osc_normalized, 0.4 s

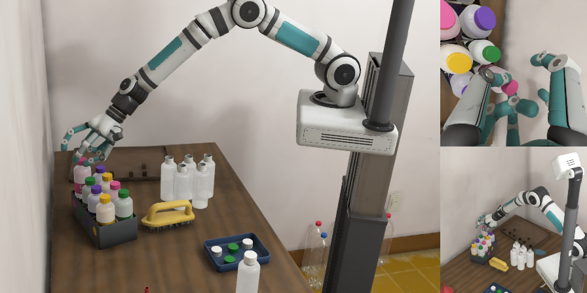R 781 317 194, 49 47 -74, 87 -37 33, 50, tips 0 -19 146, 55 -17 147, 34 46 146, -15 17 148, 20 6 93. Base. Camera 226 1565 854, 11 -90 -41, -99 -15 6

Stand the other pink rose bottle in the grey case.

[0.003, 0.000, -0.210, 0.000, 0.000, 0.000, 0.56, 0.000, 0.000, 0.000, 0.000, 0.000, 0.000, 0.000, 0.000, 0.000, 0.000, 0.000, 0.000, 0.000, 0.000, 0.000, 0.000, 0.000, 0.000]
